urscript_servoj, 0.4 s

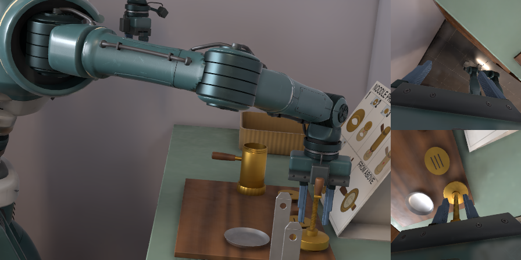R joints 87 52 -103 80 -89 74 151, 522 -346 876, 0 0 -100, 83 -55 1, 34. L joints -27 115 25 101 111 -82 20, 415 424 1049, 0 0 -100, 0 -100 0, 110. Torso joints 403. Base. Camera -181 -1300 1328, 41 88 -25, 91 -40 7
servoj([1.5243, 0.9084, -1.8062, 1.3906, -1.5564, 1.2960, 2.6382]) # right
rq_move(177) # right
servoj([-0.4691, 1.9986, 0.4294, 1.7541, 1.9322, -1.4303, 0.3472]) # left
rq_move(0) # left
set_torso([0.403])
set_base([0.000, 0.000, 0.0000])

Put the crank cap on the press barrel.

servoj([1.5106, 0.9045, -1.8078, 1.3839, -1.5625, 1.2793, 2.6374]) # right
